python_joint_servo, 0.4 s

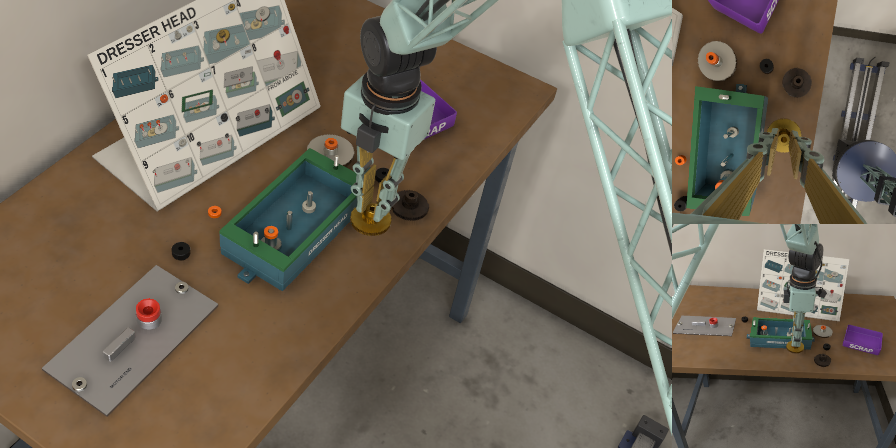R joints 28 43 103 0 34 -119, 718 -367 100, 1 0 -100, -100 -2 -1, 21. Torso joints 148. Camera 202 599 1249, 35 -57 -74, -81 -58 7
arm.servo_j([0.491, 0.750, 1.793, 0.002, 0.593, -2.079])
arm.gripper.move(0.021)
torso.move(0.148)

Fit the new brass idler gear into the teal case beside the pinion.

arm.servo_j([0.411, 0.740, 1.678, -0.001, 0.726, -1.997])
arm.gripper.move(0.008)
